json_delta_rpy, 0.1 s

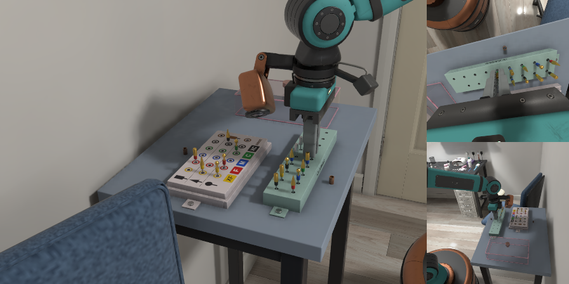R 362 410 46, 0 0 -100, -32 95 0, 5. Camera -24 1024 442, 63 -62 -47, -72 -69 -5

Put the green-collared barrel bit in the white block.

{"arm": {"position": {"x": 0.0, "y": 0.0, "z": 11.4}}}
